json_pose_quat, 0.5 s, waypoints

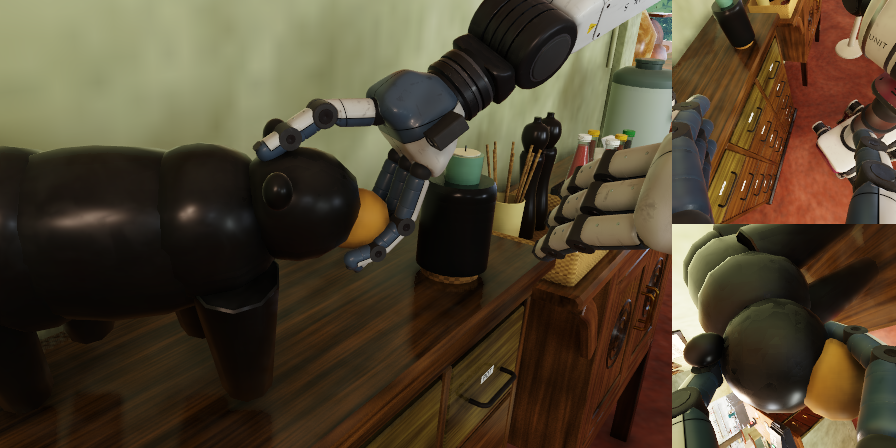R 629 -166 240, 78 16 -60, -58 -15 -80, 123, tips 0 -64 146, 23 43 147, 0 77 144, -23 56 146. L 419 20 260, -27 -73 -63, -83 51 -23, 126, tips 0 76 145, 23 -74 147, 0 -74 147, -23 -74 147. Camera 693 370 420, -14 -93 -35, -99 13 4
{"right": {"position": [0.629, -0.166, 0.240], "rotation": [0.343, -0.702, 0.553, -0.288], "gripper": 0.123, "thumb": [0.000, -0.064, 0.146], "index": [0.023, 0.043, 0.147], "middle": [0.000, 0.077, 0.144], "ring": [-0.023, 0.056, 0.146]}, "left": {"position": [0.419, 0.020, 0.260], "rotation": [0.312, 0.397, -0.811, 0.295], "gripper": 0.126, "thumb": [0.000, 0.076, 0.145], "index": [0.023, -0.074, 0.147], "middle": [0.000, -0.074, 0.147], "ring": [-0.023, -0.074, 0.147]}}

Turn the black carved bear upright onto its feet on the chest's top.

{"right": {"position": [0.618, -0.222, 0.229], "rotation": [0.423, -0.671, 0.570, -0.214], "gripper": 0.108, "thumb": [0.000, -0.027, 0.146], "index": [0.023, 0.034, 0.147], "middle": [0.000, 0.066, 0.148], "ring": [-0.023, 0.035, 0.148]}, "left": {"position": [0.418, 0.020, 0.260]}}
